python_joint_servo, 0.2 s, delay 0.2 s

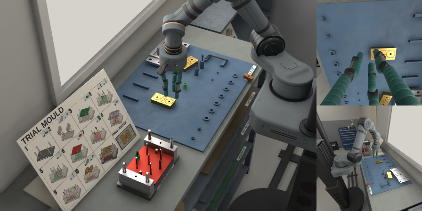R joints 34 -69 26 110 -13 50 73, 475 108 100, 0 0 -100, 78 62 1, 33. Torso joints 782. Base. Camera -127 1411 1331, 34 -66 -67, -89 -45 -1
arm.servo_j([0.595, -1.198, 0.460, 1.924, -0.230, 0.876, 1.271])
arm.gripper.move(0.033)
torso.move(0.782)
base.move(0.000, 0.000, 0.000)

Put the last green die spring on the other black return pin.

arm.servo_j([0.759, -1.140, 0.468, 2.023, -0.207, 0.753, 1.076])
